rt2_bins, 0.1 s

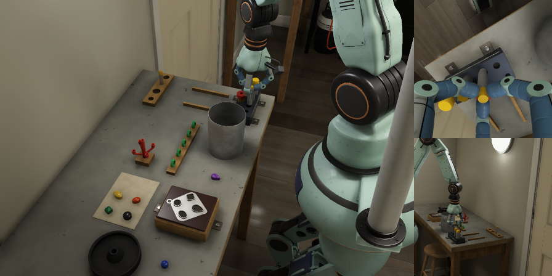R 258 -196 92, -1 0 -100, 86 51 0, 11, tips 0 -13 132, 12 7 132, -11 6 132. Base. Camera 91 719 783, 22 -68 -69, -95 -32 1

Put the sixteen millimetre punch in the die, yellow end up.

0 129 128 126 128 128 128 255 128 128 128 128 128 128 128 128 128 128 128 128
